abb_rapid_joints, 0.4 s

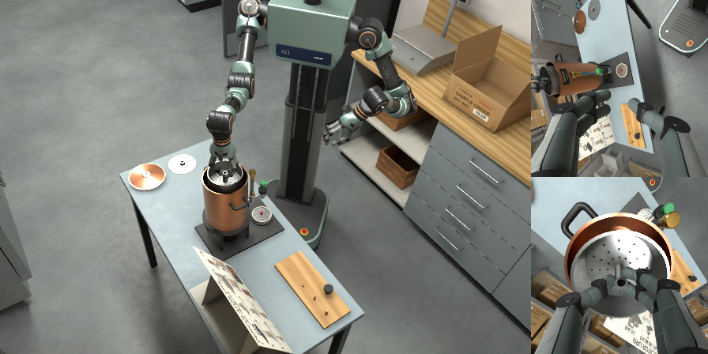R joints 55 -9 53 -4 -108 -94, 662 -147 1165, 2 3 -100, -17 99 2, 7, tips 0 -13 145, 12 12 146, -12 11 147. L joints 5 37 132 69 -97 -22, 417 194 1208, 22 -53 -82, -43 70 -57, 23, tips 0 21 145, 12 -20 147, -12 -20 146. Torso joints 932. Base. Camera 1727 290 2363, -66 -18 -73, -29 96 3
T_ROB_R: MoveAbsJ [55.3,-9.0,53.5,-3.8,-107.7,-93.5], vmax, fine, tool0;
T_ROB_R: g_MoveTo 7.4;
T_ROB_R: Set_thumb [0.0,-13.4,145.1];
T_ROB_R: Set_index [11.5,11.5,145.9];
T_ROB_R: Set_middle [-11.5,10.6,146.6];
T_ROB_L: MoveAbsJ [4.7,37.3,132.2,68.9,-96.6,-22.0], vmax, fine, tool0;
T_ROB_L: g_MoveTo 23.5;
T_ROB_L: Set_thumb [0.0,20.7,145.2];
T_ROB_L: Set_index [11.5,-19.8,146.6];
T_ROB_L: Set_middle [-11.5,-19.9,146.2];
Set_torso [932.2];
Set_base [0.0,0.0,0.0];

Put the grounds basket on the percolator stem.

T_ROB_R: MoveAbsJ [53.2,-8.8,50.1,-3.8,-102.3,-93.6], vmax, fine, tool0;
T_ROB_R: g_MoveTo 0.0;
T_ROB_R: Set_thumb [0.0,-4.0,141.1];
T_ROB_R: Set_index [11.5,5.4,143.3];
T_ROB_R: Set_middle [-11.5,0.9,142.6];
T_ROB_L: MoveAbsJ [4.7,37.4,132.2,69.0,-96.5,-22.0], vmax, fine, tool0;
T_ROB_L: g_MoveTo 23.7;
T_ROB_L: Set_thumb [0.0,21.0,145.3];
T_ROB_L: Set_index [11.5,-20.3,146.6];
T_ROB_L: Set_middle [-11.5,-20.1,146.2];
Set_base [0.1,0.0,0.0];
